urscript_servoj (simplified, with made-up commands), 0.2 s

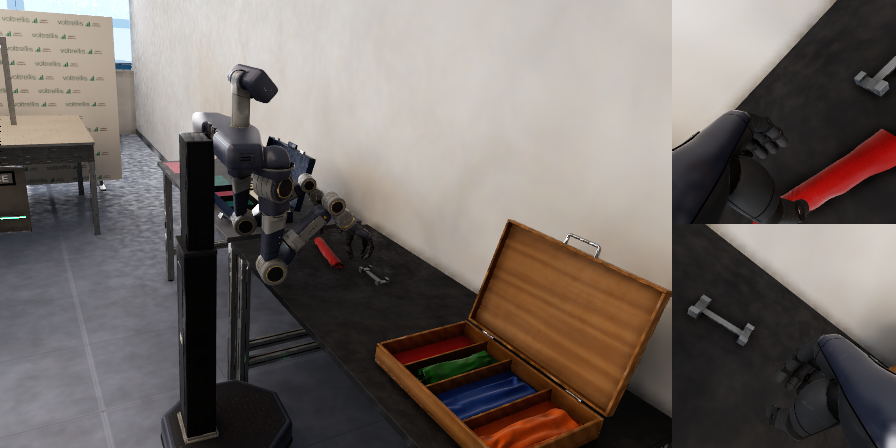R joints -26 7 28 128 -1 -97 -4, 410 -199 1023, 1 0 -100, 100 0 1, 24, tips 15 27 124, 21 66 125, 4 66 125, -13 67 122, -28 69 109. L joints 23 12 -30 109 5 -83 2, 478 164 967, 0 0 -100, -99 13 0, 64, tips 15 -7 124, 21 -86 125, 4 -86 125, -12 -87 122, -28 -90 109. Torso joints 686. Base. Camera -459 -1749 1799, 42 84 -35, 90 -42 8
right: servoj([-0.4491, 0.1192, 0.4901, 2.2351, -0.0227, -1.6872, -0.0689])
right: rq_move(192)
right: set_thumb([0.015, 0.027, 0.124])
right: set_index([0.021, 0.066, 0.125])
right: set_middle([0.004, 0.066, 0.125])
right: set_ring([-0.013, 0.067, 0.122])
right: set_little([-0.028, 0.069, 0.109])
left: servoj([0.3982, 0.2111, -0.5166, 1.9062, 0.0931, -1.4404, 0.0345])
left: rq_move(84)
left: set_thumb([0.015, -0.007, 0.124])
left: set_index([0.021, -0.086, 0.125])
left: set_middle([0.004, -0.086, 0.125])
left: set_ring([-0.012, -0.087, 0.122])
left: set_little([-0.028, -0.090, 0.109])
set_torso([0.686])
set_base([0.000, 0.000, 0.0000])

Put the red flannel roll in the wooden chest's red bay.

right: set_little([-0.028, 0.068, 0.109])
left: servoj([0.4020, 0.1954, -0.5142, 1.8986, 0.0903, -1.4177, 0.0303])
left: rq_move(83)
left: set_middle([0.004, -0.087, 0.125])
left: set_ring([-0.012, -0.087, 0.121])
set_base([0.000, 0.000, 0.0001])
